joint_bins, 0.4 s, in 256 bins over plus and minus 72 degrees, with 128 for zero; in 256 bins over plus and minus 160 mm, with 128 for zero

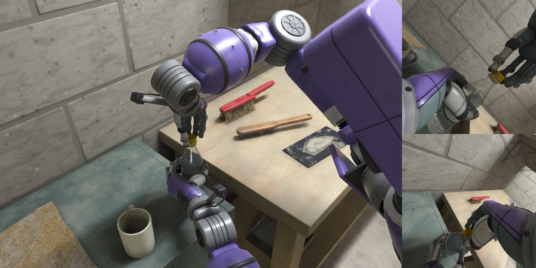R joints 165 37 -123 96 -78 115 -38, 487 -273 1103, 0 0 -100, -16 -99 0, 24, tips 16 26 125, 21 64 125, 4 66 125, -12 59 122. L joints 69 -1 -53 96 -148 31 -94, 486 -277 1010, -17 -98 -11, -98 17 -4, 44, tips 15 -14 124, 21 -72 125, 4 -73 125, -13 -75 121. Torso joints 372. Camera 395 368 1585, 8 -80 -59, -100 -7 -4

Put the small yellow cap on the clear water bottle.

127 149 143 154 101 114 80 104 128 122 127 128 135 128 128 133 128 128 138 128 128 128 128 128 128 128 128 77 128 128 128 128 128 128 128 128 128 128 128 128 128
